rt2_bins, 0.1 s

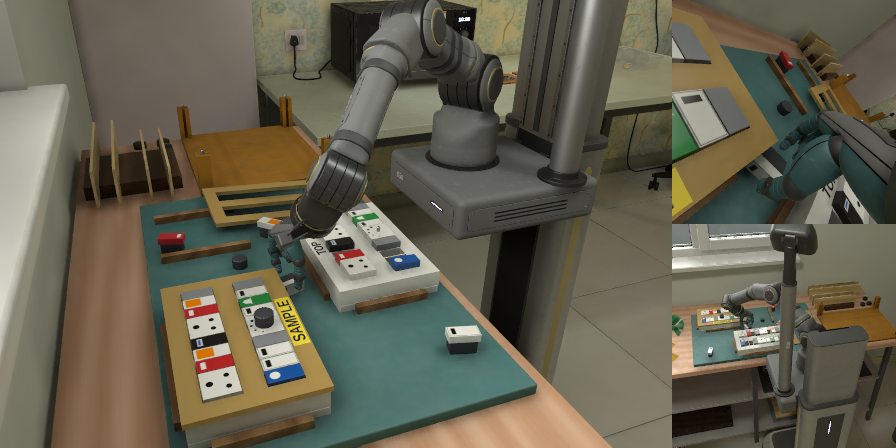R 497 226 847, 1 0 -100, 30 -95 1, 27, tips 13 12 105, 13 66 106, 6 36 62. Base. Camera 681 949 1321, -30 -83 -46, -94 34 0

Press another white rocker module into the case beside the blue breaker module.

0 128 128 126 128 128 128 170 128 128 128 128 128 128 128 128 128 128 128 128
